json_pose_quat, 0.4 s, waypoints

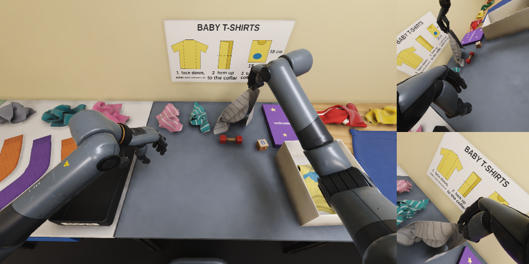R 735 -226 250, 20 4 -98, 95 25 20, 0, tips 16 44 121, 24 57 124, 6 57 123, -13 53 121. L 439 145 192, 0 -1 -100, -74 67 0, 36, tips 16 -20 124, 26 -72 125, 6 -73 125, -15 -73 121. Base. Head 0 49. Camera 128 0 659, 66 0 -75, 0 -100 0
{"right": {"position": [0.735, -0.226, 0.250], "rotation": [0.067, 0.608, 0.788, 0.078], "gripper": 0.000, "thumb": [0.016, 0.044, 0.121], "index": [0.024, 0.057, 0.124], "middle": [0.006, 0.057, 0.123], "ring": [-0.013, 0.053, 0.121]}, "left": {"position": [0.439, 0.145, 0.192], "rotation": [0.004, 0.405, -0.914, 0.004], "gripper": 0.036, "thumb": [0.016, -0.020, 0.124], "index": [0.026, -0.072, 0.125], "middle": [0.006, -0.073, 0.125], "ring": [-0.015, -0.073, 0.121]}, "base": [0.000, 0.000, 0.000], "head": [0.002, 0.850]}

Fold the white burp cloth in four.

{"right": {"position": [0.732, -0.210, 0.324], "rotation": [0.091, 0.605, 0.783, 0.113], "thumb": [0.020, 0.068, 0.109], "index": [0.023, 0.040, 0.117], "middle": [0.006, 0.051, 0.120], "ring": [-0.013, 0.054, 0.121]}, "left": {"middle": [0.006, -0.072, 0.125]}, "head": [0.000, 0.850]}
